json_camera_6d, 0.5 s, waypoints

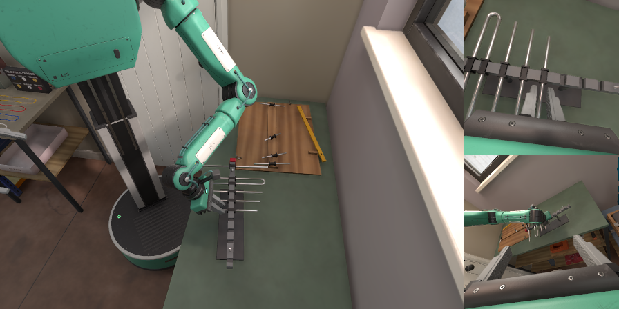R -478 17 560, 87 21 45, -8 95 -29, 110. L -38 180 878, 58 55 61, -3 76 -65, 17. Base. Camera 908, 1 -65 -76
{"right": {"position": [-0.478, 0.017, 0.560], "rotation": [0.487, -0.217, -0.846, -0.078, 0.954, -0.290], "gripper": 0.110}, "left": {"position": [-0.038, 0.180, 0.878], "rotation": [0.816, -0.357, -0.454, -0.031, 0.757, -0.652], "gripper": 0.017}, "base": [0.000, 0.000, 0.000]}

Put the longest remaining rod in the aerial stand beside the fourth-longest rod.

{"right": {"position": [-0.478, 0.017, 0.560], "rotation": [0.488, -0.218, -0.845, -0.078, 0.954, -0.291], "gripper": 0.110}, "left": {"position": [-0.005, 0.103, 0.890], "rotation": [0.826, -0.353, -0.439, -0.024, 0.757, -0.653], "gripper": 0.020}, "base": [0.000, 0.000, 0.000]}
